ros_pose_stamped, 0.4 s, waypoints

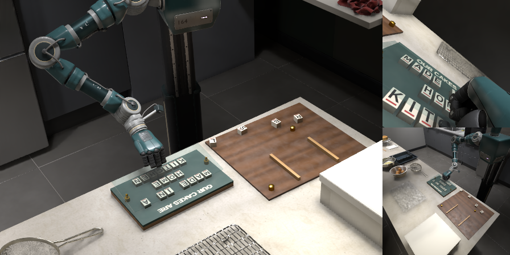R 407 -215 40, 33 8 -94, 91 24 34, 0, tips 17 35 107, 21 42 64, 6 38 68, -10 40 66, -21 39 60. Base. Camera 1938 -491 1268, -80 20 -57, 29 95 -7
pose: {position: {x: 0.4066, y: -0.2147, z: 0.0395}, orientation: {x: 0.600, y: 0.781, z: 0.136, w: 0.108}}
gripper: {position: 0.0000}
thumb: {thumb_x: 0.0174, thumb_y: 0.0354, thumb_z: 0.1070}
index: {index_x: 0.0210, index_y: 0.0416, index_z: 0.0635}
middle: {middle_x: 0.0058, middle_y: 0.0381, middle_z: 0.0681}
ring: {ring_x: -0.0097, ring_y: 0.0402, ring_z: 0.0659}
little: {little_x: -0.0214, little_y: 0.0392, little_z: 0.0597}
base: {forward: 0.0000, left: 0.0000, turn_left: 0.000}

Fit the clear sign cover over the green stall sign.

pose: {position: {x: 0.4040, y: -0.2148, z: 0.0392}, orientation: {x: 0.600, y: 0.782, z: 0.131, w: 0.108}}
gripper: {position: 0.0005}
thumb: {thumb_x: 0.0174, thumb_y: 0.0365, thumb_z: 0.1061}
index: {index_x: 0.0210, index_y: 0.0417, index_z: 0.0636}
middle: {middle_x: 0.0058, middle_y: 0.0381, middle_z: 0.0680}
ring: {ring_x: -0.0098, ring_y: 0.0403, ring_z: 0.0656}
little: {little_x: -0.0212, little_y: 0.0392, little_z: 0.0590}
